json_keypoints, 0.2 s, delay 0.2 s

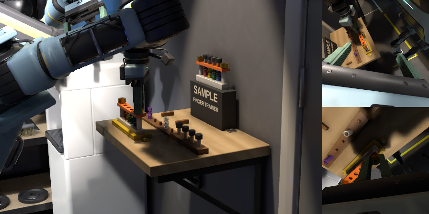R 400 -90 83, 0 0 -100, -47 -88 0, 21. L 341 198 260, -16 -77 -61, -80 47 -38, 110. Camera -46 -1386 443, 35 90 -25, 93 -37 -2
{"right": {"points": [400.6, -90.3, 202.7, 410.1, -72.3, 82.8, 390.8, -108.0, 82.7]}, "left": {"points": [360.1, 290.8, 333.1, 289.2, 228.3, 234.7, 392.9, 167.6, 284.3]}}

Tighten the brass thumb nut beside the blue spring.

{"right": {"points": [400.7, -90.3, 201.7, 408.4, -66.2, 81.7, 392.6, -114.2, 81.7]}, "left": {"points": [360.4, 290.2, 333.1, 289.4, 227.8, 234.7, 393.1, 167.1, 284.3]}}
